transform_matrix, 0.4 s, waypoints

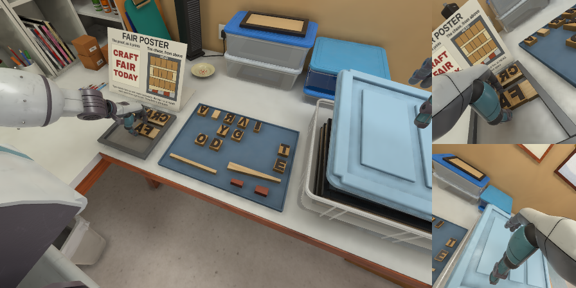R 651 -168 1199, 0 0 -100, 100 0 0, 119, tips 21 -14 152, 30 130 154, 6 130 155. L 504 615 815, 3 0 -100, -99 -12 -3, 28, tips 22 -24 153, 22 -90 154, 9 -56 78. Camera 165 37 1463, 52 30 -80, 50 -87 0
right matrix: -0.001 1.000 -0.002 0.651 1.000 0.001 0.003 -0.168 0.003 -0.002 -1.000 1.199; gripper: 0.119; thumb: 0.021 -0.014 0.152; index: 0.030 0.130 0.154; middle: 0.006 0.130 0.155
left matrix: 0.123 -0.992 0.026 0.504 -0.992 -0.123 -0.002 0.615 0.005 -0.026 -1.000 0.815; gripper: 0.028; thumb: 0.022 -0.024 0.153; index: 0.022 -0.090 0.154; middle: 0.009 -0.056 0.078

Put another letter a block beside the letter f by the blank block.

right matrix: 0.000 1.000 -0.002 0.651 1.000 0.000 0.003 -0.168 0.003 -0.002 -1.000 1.199
left matrix: 0.121 -0.992 0.026 0.505 -0.993 -0.121 -0.002 0.615 0.006 -0.026 -1.000 0.815; gripper: 0.035; thumb: 0.021 -0.018 0.153; index: 0.022 -0.096 0.155
